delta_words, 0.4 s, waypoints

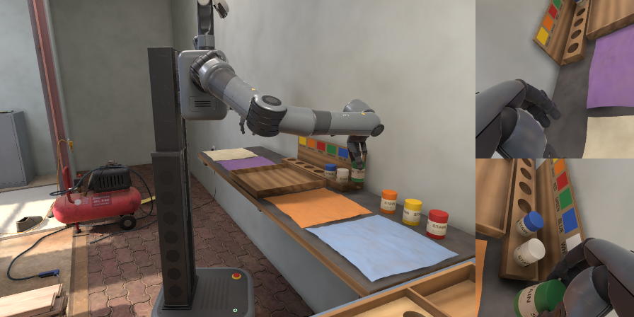R 432 290 1031, 25 97 -6, 21 1 98, 36, tips 17 18 124, 26 71 125, 6 71 125, -13 41 57. L 61 282 1722, 5 100 8, -88 1 48, 54, tips 17 -12 124, 27 -82 125, 6 -82 125, -13 -40 67. Base. Camera 1218, 0 25 97, 100 1 0

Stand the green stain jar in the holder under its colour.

R left 29 up 30 away 58 ccw 7 close 14t502519496i499490498m500491497r500502499 L right 0 cw 1 open 1t500500500i500499500m500500500r500500499 B500500500
